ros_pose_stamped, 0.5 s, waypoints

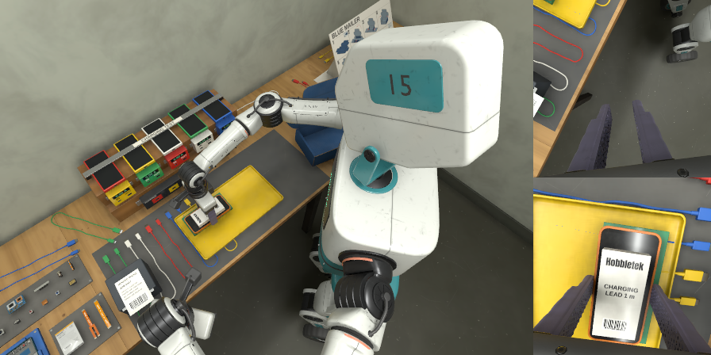R 532 -9 30, 0 0 -100, 80 -60 0, 76. L 398 335 220, 1 -17 -99, -100 -1 0, 29. Base. Camera 204 402 1049, 13 -51 -85, -97 -23 -1
right_pose: {position: {x: 0.5318, y: -0.0088, z: 0.0302}, orientation: {x: -0.893, y: -0.449, z: 0.000, w: 0.001}}
right_gripper: {position: 0.0757}
left_pose: {position: {x: 0.3984, y: 0.3351, z: 0.2197}, orientation: {x: 0.707, y: -0.702, z: 0.061, w: 0.058}}
left_gripper: {position: 0.0294}
base: {forward: 0.0000, left: 0.0000, turn_left: 0.000}

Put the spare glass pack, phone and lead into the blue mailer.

right_pose: {position: {x: 0.5273, y: -0.0064, z: 0.0239}, orientation: {x: -0.894, y: -0.449, z: -0.001, w: 0.001}}
right_gripper: {position: 0.0907}
left_pose: {position: {x: 0.3982, y: 0.3350, z: 0.2198}, orientation: {x: 0.707, y: -0.702, z: 0.061, w: 0.057}}
base: {forward: -0.0001, left: 0.0000, turn_left: 0.000}
